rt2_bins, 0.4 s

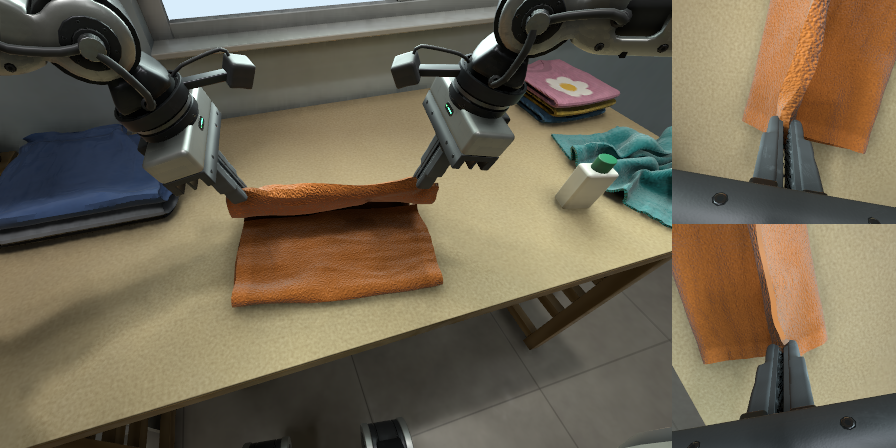R 416 -176 118, 12 20 -97, 99 0 13, 3. L 426 79 118, 11 -29 -95, -99 -1 -12, 4. Base. Head -8 50. Camera 116 -11 400, 64 -9 -77, -14 -99 0

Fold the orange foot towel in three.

0 96 128 104 129 123 128 255 98 128 103 127 120 127 248 128 128 128 128 128
